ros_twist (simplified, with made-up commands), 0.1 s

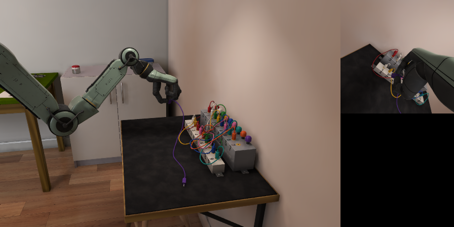R 712 144 151, 20 -9 -98, 98 -2 20, 0, tips 21 42 129, 25 67 132, 8 54 75, -14 52 67. Base. Camera 443 -872 529, 24 90 -38, 97 -25 0

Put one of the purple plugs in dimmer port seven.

twist: {linear: {x: 0.051, y: -0.139, z: 0.083}, angular: {x: -0.65, y: -0.08, z: 0.20}}
gripper: {position: 0.000}
thumb: {thumb_x: 0.000, thumb_y: 0.000, thumb_z: 0.000}
index: {index_x: 0.000, index_y: 0.000, index_z: 0.000}
middle: {middle_x: 0.000, middle_y: 0.000, middle_z: 0.000}
ring: {ring_x: 0.000, ring_y: 0.000, ring_z: 0.000}
cmd_vel: {linear: {x: 0.000, y: 0.000}, angular: {z: 0.00}}
